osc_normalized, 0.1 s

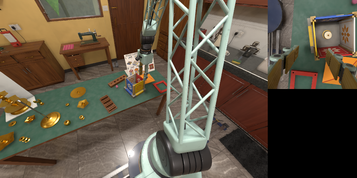R 622 -182 1025, 1 1 -100, 100 -1 1, 79. Camera 51 177 1585, 60 -28 -75, -42 -91 0

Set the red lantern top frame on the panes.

[-0.009, -0.140, -0.031, -0.003, 0.008, -0.192, -0.35]
